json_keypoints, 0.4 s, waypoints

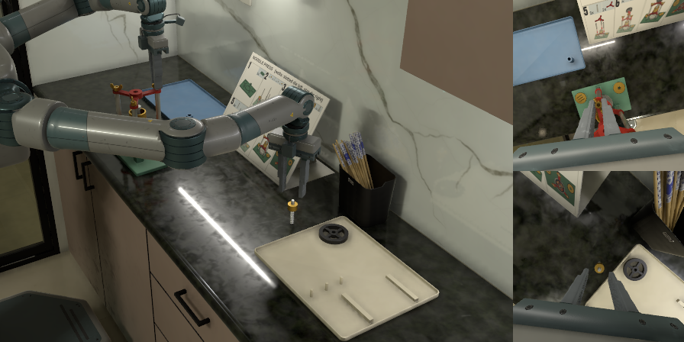R 696 -520 115, 0 1 -100, 50 -87 -1, 47. L 576 57 229, 0 0 -100, -9 -100 0, 16. Base. Camera -241 -1807 1140, 46 72 -52, 85 -53 1
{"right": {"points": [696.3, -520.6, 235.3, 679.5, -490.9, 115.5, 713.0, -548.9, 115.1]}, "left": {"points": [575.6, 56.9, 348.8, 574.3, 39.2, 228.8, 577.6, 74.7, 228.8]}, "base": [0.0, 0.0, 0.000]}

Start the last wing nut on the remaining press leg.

{"right": {"points": [697.4, -520.7, 234.9, 680.2, -490.9, 115.1, 713.6, -549.0, 114.7]}, "left": {"points": [576.6, 56.5, 347.8, 584.2, 23.3, 227.7, 569.2, 90.3, 227.8]}, "base": [0.0, 0.1, 0.001]}
